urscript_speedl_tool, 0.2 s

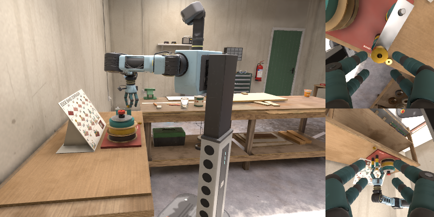R 126 155 1603, -46 74 -49, 73 -1 -69, 46, tips 19 -31 131, 19 31 131, -19 30 131, -19 -31 131. L -209 318 1284, 0 100 0, -56 0 83, 40, tips 19 28 131, 19 -28 131, -19 -27 131, -19 28 131. Base. Camera 1322, 0 26 97, 100 -2 0

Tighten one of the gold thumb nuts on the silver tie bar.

speedl(in_tool([0.000, 0.000, 0.000, 0.00, 0.00, 0.00]), a=5) # right
rq_move(150) # right
set_thumb([0.000, 0.000, 0.000]) # right
set_index([0.000, 0.000, 0.000]) # right
set_middle([0.000, 0.000, 0.000]) # right
set_ring([0.000, 0.000, 0.000]) # right
speedl(in_tool([0.008, 0.037, 0.001, 0.00, 0.01, -2.02]), a=5) # left
rq_move(162) # left
set_thumb([0.000, 0.000, 0.000]) # left
set_index([0.000, 0.000, 0.000]) # left
set_middle([0.000, 0.000, 0.000]) # left
set_ring([0.000, 0.000, 0.000]) # left
set_base([0.000, 0.000, 0.00])
